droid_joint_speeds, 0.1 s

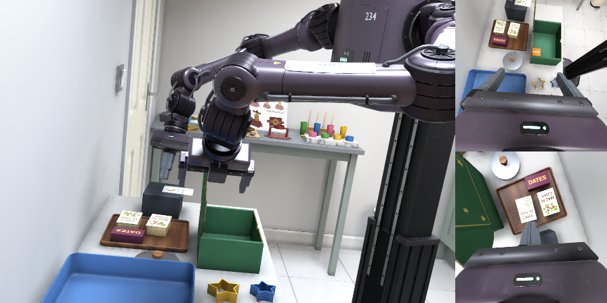R joints 41 66 -64 92 -50 -2 48, 488 -295 148, 24 35 -91, 83 -56 0, 0. L joints 66 43 -75 81 -71 23 19, 492 101 258, -19 -64 -74, -96 29 -1, 110. Torso joints 925. Base. Camera 816 956 547, -37 -90 -23, -93 35 12

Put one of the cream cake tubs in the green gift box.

[0.05, -0.20, -0.01, -0.56, 0.09, 0.47, -0.55, 0.64, 0.00, -0.01, 0.00, -0.02, 0.00, 0.00, -0.01, 0.00, 0.000, 0.000, 0.000, 0.00]
